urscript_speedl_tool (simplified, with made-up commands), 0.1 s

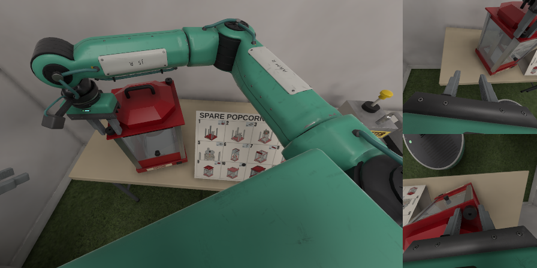R -268 374 285, 0 100 0, -100 0 -3, 36. L -469 386 149, 22 57 79, 96 0 -27, 40. Base. Head -24 54. Camera 674, 0 81 59, 100 0 0

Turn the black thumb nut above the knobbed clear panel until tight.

right: speedl(in_tool([0.001, 0.004, 0.000, -0.01, -0.01, -1.96]), a=5)
right: rq_move(172)
left: speedl(in_tool([0.000, 0.000, 0.000, 0.00, 0.00, 0.00]), a=5)
left: rq_move(162)
set_base([0.000, 0.000, 0.00])
set_head([0.00, 0.00])
